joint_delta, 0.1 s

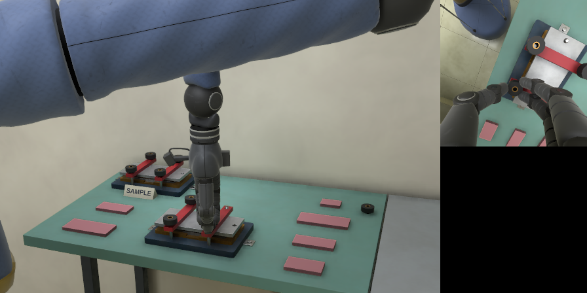R joints 102 29 -109 123 -74 1 134, 599 -74 876, 0 -1 -100, 66 75 0, 19, tips 0 -21 176, 15 20 177, -15 20 178. Torso joints 664. Base. Camera -56 -875 1376, 62 72 -31, 75 -66 -2

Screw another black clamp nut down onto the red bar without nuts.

R488501512499490497740485t500511496i500492497m500492497 T502 B500500500
